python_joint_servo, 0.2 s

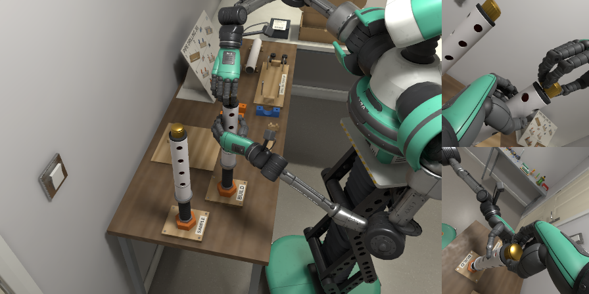R joints 114 62 -105 109 121 -61 -33, 423 -150 452, 0 -2 -100, 26 96 -2, 28, tips 14 25 124, 21 68 125, 4 68 125, -12 63 122, -28 65 109. L joints 11 12 -39 105 60 -20 50, 428 -147 369, -5 -100 2, -100 5 0, 42, tips 15 -14 124, 21 -71 126, 4 -72 125, -13 -72 122, -28 -69 109. Torso joints 445. Base. Camera 588 718 1114, -11 -70 -70, -99 14 1
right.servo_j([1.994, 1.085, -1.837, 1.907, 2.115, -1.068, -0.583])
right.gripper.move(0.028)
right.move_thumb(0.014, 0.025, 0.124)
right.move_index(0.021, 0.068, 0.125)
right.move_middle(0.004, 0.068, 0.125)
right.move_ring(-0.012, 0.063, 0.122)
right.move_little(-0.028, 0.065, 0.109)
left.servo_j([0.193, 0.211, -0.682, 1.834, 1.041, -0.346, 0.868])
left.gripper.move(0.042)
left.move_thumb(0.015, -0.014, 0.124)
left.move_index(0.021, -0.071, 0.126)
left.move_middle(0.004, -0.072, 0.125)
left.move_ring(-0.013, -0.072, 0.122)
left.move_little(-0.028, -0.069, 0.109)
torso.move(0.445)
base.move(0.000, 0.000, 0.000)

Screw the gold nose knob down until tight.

right.servo_j([2.108, 1.146, -1.925, 2.096, 1.758, -0.949, 0.090])
right.gripper.move(0.014)
right.move_thumb(0.017, 0.044, 0.119)
right.move_index(0.020, 0.058, 0.122)
right.move_middle(0.004, 0.061, 0.123)
right.move_little(-0.028, 0.064, 0.109)
left.servo_j([0.191, 0.209, -0.680, 1.834, 1.039, -0.349, 0.873])
left.gripper.move(0.027)
left.move_thumb(0.017, -0.048, 0.116)
left.move_index(0.020, -0.054, 0.121)
left.move_middle(0.004, -0.063, 0.123)
left.move_ring(-0.013, -0.067, 0.121)
left.move_little(-0.028, -0.067, 0.109)
